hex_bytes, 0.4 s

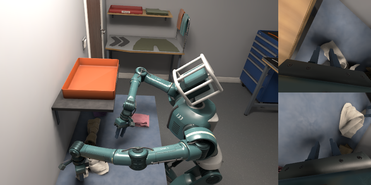R -70 932 890, -26 93 -26, -68 -36 -64, 34. L -254 994 649, -1 100 -2, -36 2 93, 30. Base. Camera 1028, 3 56 83, 100 -6 0

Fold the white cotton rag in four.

800800800800800800B0C8167C07FB7A38117FEA2E800800800
